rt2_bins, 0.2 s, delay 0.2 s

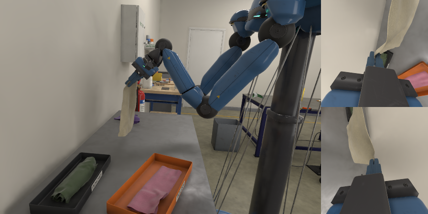R 632 -158 338, 58 50 -64, 75 0 67, 2. L 630 86 340, 67 1 -74, -74 0 -67, 5. Base. Camera 418 998 469, 7 -97 -24, -100 -8 5

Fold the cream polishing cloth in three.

0 128 128 128 128 128 128 254 128 128 128 128 128 128 255 128 128 128
